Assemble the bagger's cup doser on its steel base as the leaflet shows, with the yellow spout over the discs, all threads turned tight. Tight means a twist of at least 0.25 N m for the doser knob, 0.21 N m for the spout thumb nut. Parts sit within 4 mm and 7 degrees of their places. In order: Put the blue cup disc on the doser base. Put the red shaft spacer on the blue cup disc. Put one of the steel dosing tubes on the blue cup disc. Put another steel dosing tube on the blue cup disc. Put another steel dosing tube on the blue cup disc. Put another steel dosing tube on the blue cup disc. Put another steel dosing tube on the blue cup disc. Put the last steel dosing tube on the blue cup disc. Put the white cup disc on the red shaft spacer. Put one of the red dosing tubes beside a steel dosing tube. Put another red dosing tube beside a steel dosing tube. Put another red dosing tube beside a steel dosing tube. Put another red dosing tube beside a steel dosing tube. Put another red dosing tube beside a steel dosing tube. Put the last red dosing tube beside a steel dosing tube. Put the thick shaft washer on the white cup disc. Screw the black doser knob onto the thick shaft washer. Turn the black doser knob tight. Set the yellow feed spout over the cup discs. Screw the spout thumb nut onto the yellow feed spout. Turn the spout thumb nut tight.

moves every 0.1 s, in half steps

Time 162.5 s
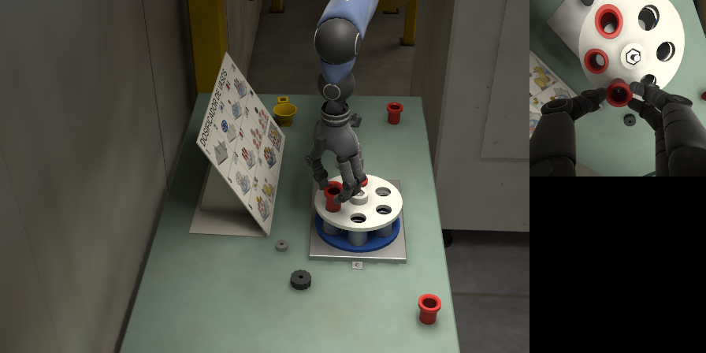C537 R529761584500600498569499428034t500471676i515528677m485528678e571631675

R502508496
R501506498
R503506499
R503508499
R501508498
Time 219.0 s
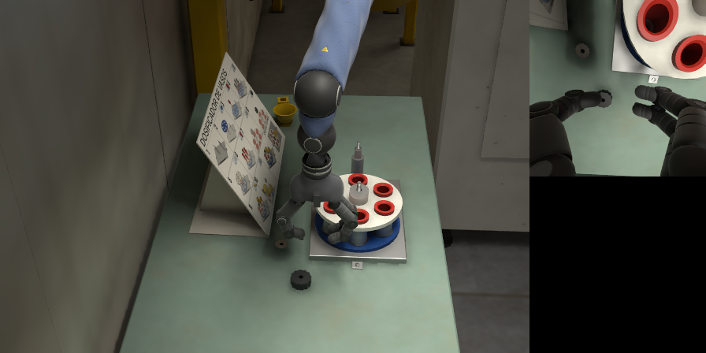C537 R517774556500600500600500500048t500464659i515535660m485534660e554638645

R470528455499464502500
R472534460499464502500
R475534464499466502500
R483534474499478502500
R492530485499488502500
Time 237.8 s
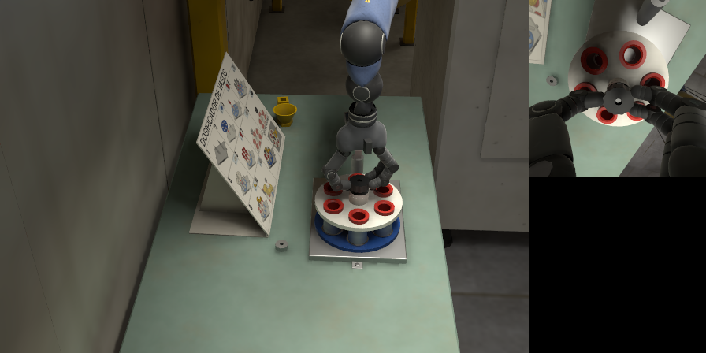C537 R544765590500600500599500515036t500469659i515528660m485528659e576630682

R504498500502594501500e503520508
R504498500502594501500
R504498500500592500500e503508504
R504498500500592500500e503498504
R505498498500592500500
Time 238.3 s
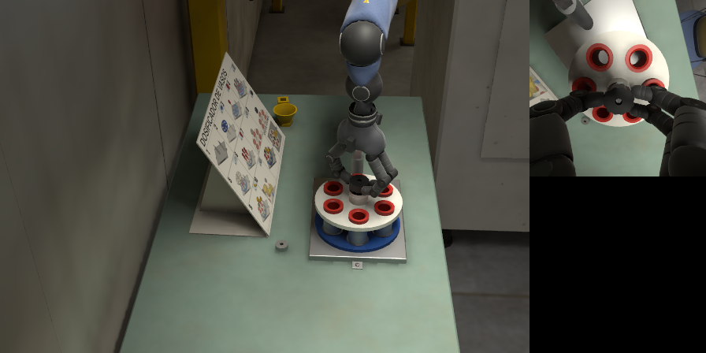C537 R544765590499600501574501433036t500470659i515529660m485528659e576633682

R505498498500594500500
R505498498500594500500e507520512
R505498498500594500500
R504496497500594500500e506516510
R504498497500594500500
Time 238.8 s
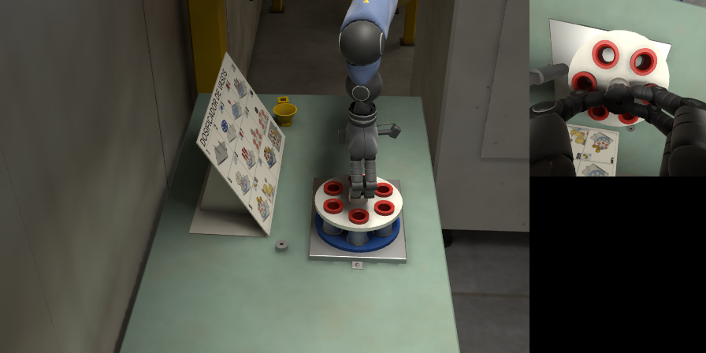C537 R544765591500600500495500400036t500470659i515529660m485528660e578638684

R504498497502594501500
R502498496502594501500e505518509
R502498496500592500500
R502496496500592500500e506518507
R502496496500594500500
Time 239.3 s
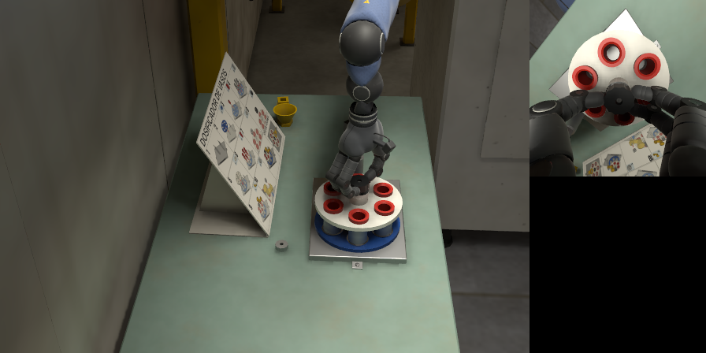C537 R544765591500600500419500441036t500470659i515529660m485528659e578642686

R501498498502594501500
R501498498502588501500e502514505
R499498497500558500500
R499498497500522500500
hold
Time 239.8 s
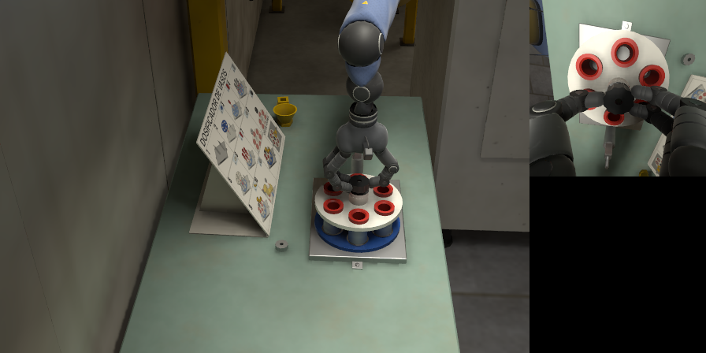C537 R545765590500600501400500499036t500470659i515529660m485528659e579645686

hold
R501498498500500500500
hold
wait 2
R501498498500498500500e501492503
R499498497500496500500t500503499i500498500m500499500
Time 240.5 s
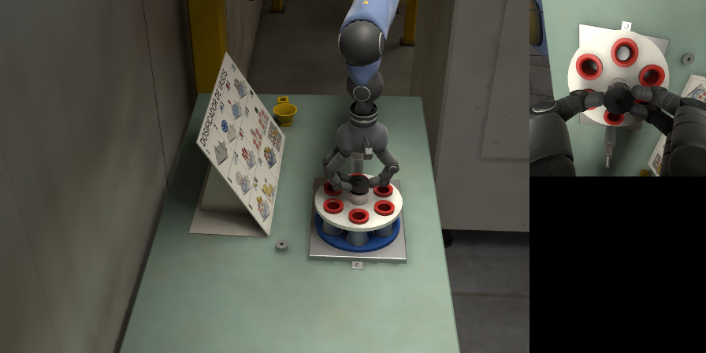C537 R544765590500600500400500499036t500470659i515529660m485528659e579645686

Rt500499500i500501500m500501500e497478496
R501496498500492500500t500498500i500502500m500502500e496470494
R501496498500458500500t500497500i500503500m500504500e499478497
R499498497500424500500t500496500i500504500m500504500
R503500499500408500500t500496501i500505501m500505501e498486495
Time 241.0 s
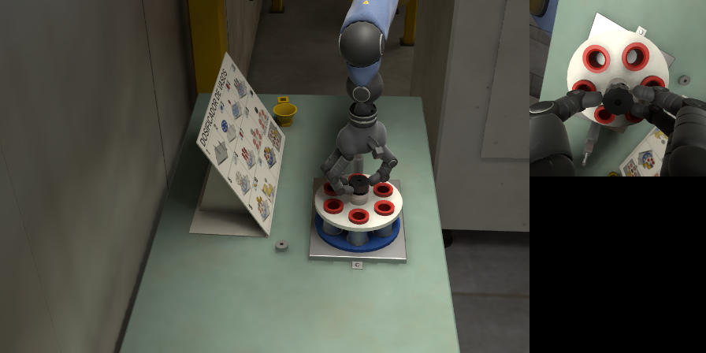C537 R544765590500600501408500461044t500465659i515532660m485532659e577639685

R501494498500406500500t500497500
R502496496500406500500
R504498497500406500500e499484497
R503498499500408500500
R501498498500410500500t500501500
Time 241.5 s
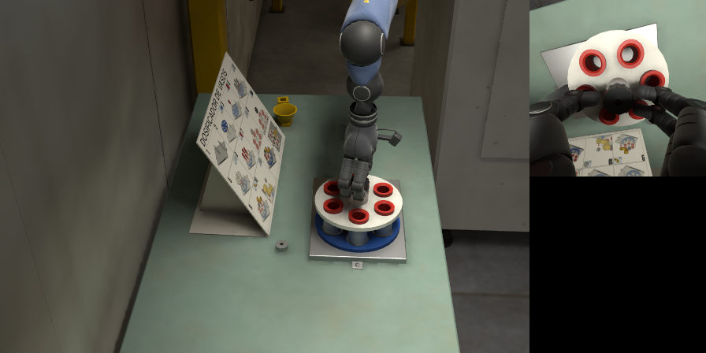C537 R544765591499600500473500404049t500463659i515535661m485535660e576634683

R502498496500410500500e503504504
R502496496500408500500
R503496499500408500500
R501496498500408500500e498484495
R502498496502408501500
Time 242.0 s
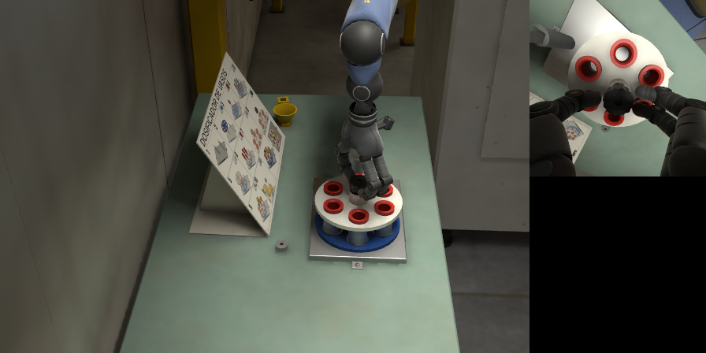C537 R544765591500600500557500418049t500464659i515535661m485535660e576632682

R502498496502406501500
R503498499500406500500e500484496
R503498499500408500500
R501496498500408500500e497482492
R501496498500406500500
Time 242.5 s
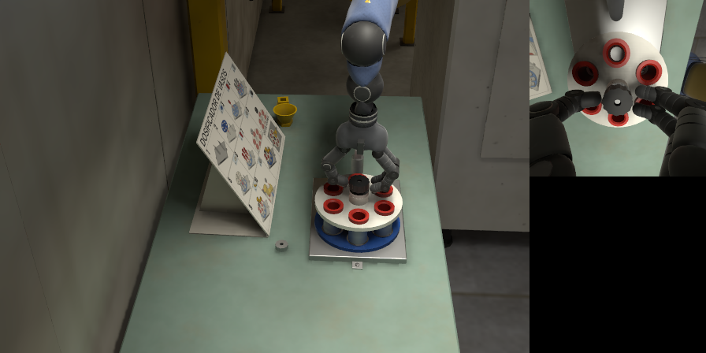C537 R544765591499600501600501492049t500464659i515535661m485535660e575626679

R502498496500406500500e500482496
R504498497500408500500
R502496496500408500500e499480493
R502496496500406500500
R501498498500406500500
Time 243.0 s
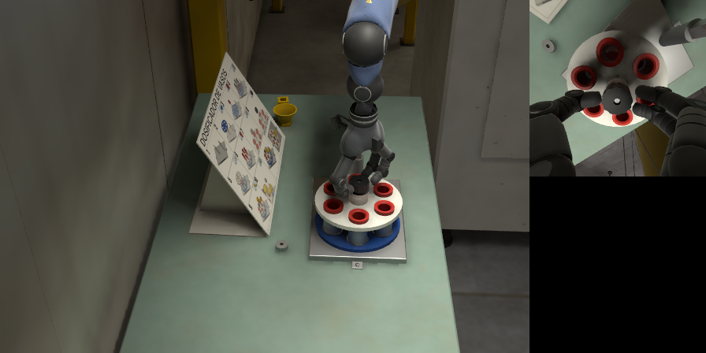C537 R544765590500600501568500573049t500464659i515535661m485535660e574620676

R501496498500406500500e498480490
R501496498500404500500
R502498496500402500500e495480487
R501498498500404500500
R501496498500404500500e497480488
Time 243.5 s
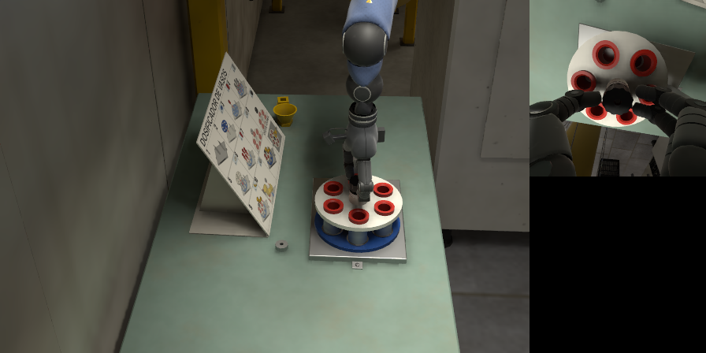C537 R544765590499600501483499599049t500464659i515535661m485535660e573614673

R504498497500402500500
R504496497500402500500e498478486
R503496499500402500500
R501498498500412500500
R501498498500448500500
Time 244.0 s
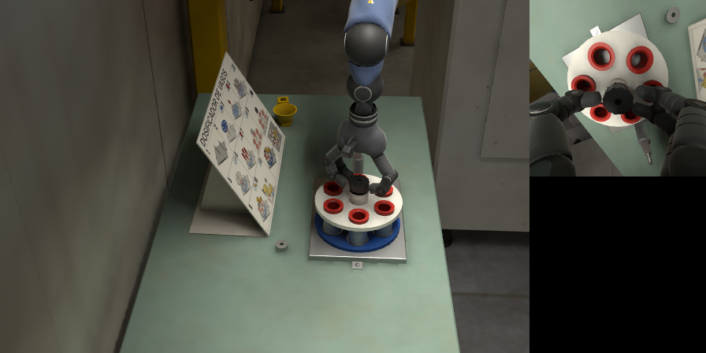C537 R544765590499600501414499552049t500464659i515535661m485535660e572608668

Re499496497
hold
hold
R502498496t500505499i500495499m500495500e502514510
Re505522518
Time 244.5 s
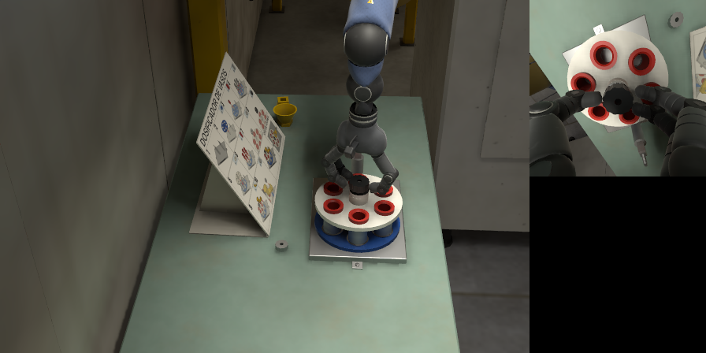C537 R544765590500600501413499550045t500466659i515533661m485533660e571608668

R502498496500502500500m500495500e504528520
Ri500499500m500499500e504526520
R501496498500502500500t500504499i500498499m500498499
R501498498500510500500t500508497i500494498m500495498
R501498498502542501500t500512495i500491496m500491496
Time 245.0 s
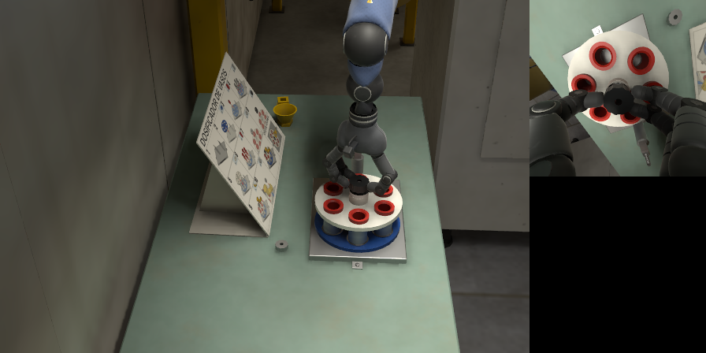C537 R544765590500600501417499556037t500469658i515529659m485528659e572612671

R501498498502578501500
R501496498500596500500t500511496i500492498
R501496498500598500500i500493498m500493498e507524519
R500496500500598500500t500510497
R501496498500598500500t500509497i500494498m500494498
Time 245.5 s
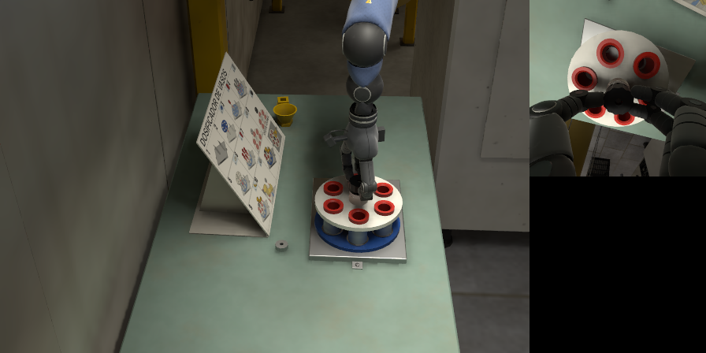C537 R544765590500600501492499600036t500470659i515528660m485528660e573618675

R501498498500598500500t500508497i500495498m500495498e506524516
R502498501500598500500t500507497m500496498
R502498501502598501500i500496499
R502498501502598501500t500506498m500497499e505524513
R503498499500596500500i500497499
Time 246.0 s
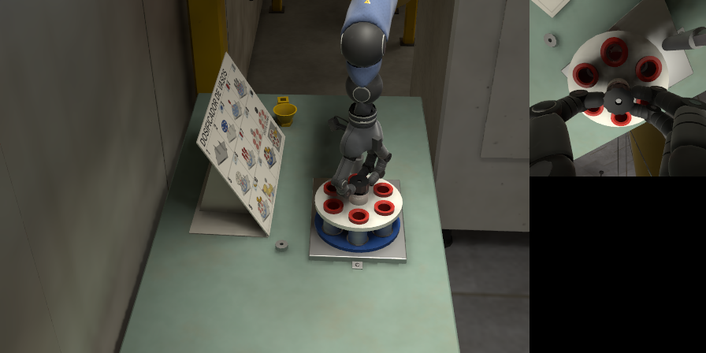C537 R544765590500600501576500566036t500470659i515528660m485528660e574625678

R504498500500596500500e507522514
R504498500500594500500
R504498500500594500500
R504498500500594500500t500506498e507522512
R505498498502592501500
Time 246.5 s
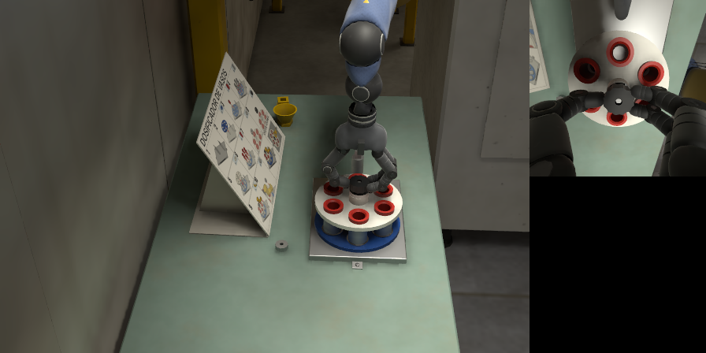C537 R544765590500600500598500482036t500470659i515528660m485528660e576630681

R505498498502592501500
R505498498500592500500e508522515
R505498498500592500500e504512506
R504498497500590500500e500500500
R504498497500590500500
